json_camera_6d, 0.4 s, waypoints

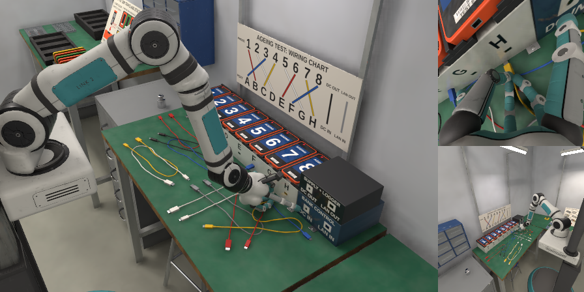R 158 166 1246, 57 38 73, -60 80 5, 1, tips 0 -6 145, 102 -33 138, 8 5 146, -9 6 145, -101 -33 139. Base. Camera 861, -1 -82 -57
{"arm": {"position": [0.158, 0.166, 1.246], "rotation": [0.561, 0.463, -0.686, -0.597, 0.801, 0.053], "gripper": 0.001, "thumb": [0.000, -0.006, 0.145], "index": [0.102, -0.033, 0.138], "middle": [0.008, 0.005, 0.146], "ring": [-0.009, 0.006, 0.145], "little": [-0.101, -0.033, 0.139]}, "base": [0.000, 0.000, 0.000]}

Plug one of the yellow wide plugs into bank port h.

{"arm": {"position": [0.151, 0.152, 1.233], "rotation": [0.560, 0.464, -0.686, -0.597, 0.801, 0.053], "gripper": 0.000, "thumb": [0.000, -0.002, 0.143], "index": [0.093, -0.030, 0.144], "middle": [0.002, 0.003, 0.143], "ring": [-0.002, 0.004, 0.143], "little": [-0.101, -0.033, 0.139]}, "base": [0.000, 0.000, 0.000]}
